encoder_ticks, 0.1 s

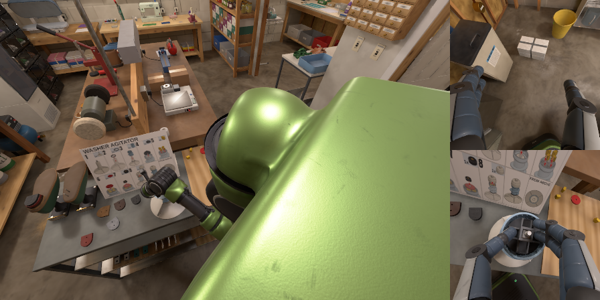R joints 6 -9 126 14 -78 97, 508 -304 202, 42 -49 -76, -49 -83 26, 27, tips 0 -23 145, 12 21 146, -12 22 147. L joints 85 -7 108 45 -85 47, 224 659 120, 24 63 -74, 83 -52 -18, 126, tips 0 75 145, 12 -74 147, -12 -74 147. Torso joints 707. Base. Head -66 50. Camera 63 -70 909, 26 -59 -76, -91 -41 0
2121,1943,3479,2204,1166,3153,27,0,-23,145,12,21,146,-12,22,147,3012,1969,3272,2558,1079,2580,126,0,75,145,12,-74,147,-12,-74,147,707,0,0,2048,1299,2616

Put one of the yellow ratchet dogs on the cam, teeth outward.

2124,1959,3511,2203,1116,3171,27,0,-22,145,12,22,146,-12,23,147,3012,1969,3271,2558,1079,2580,126,0,75,145,12,-74,147,-12,-74,147,707,0,0,2048,1300,2616
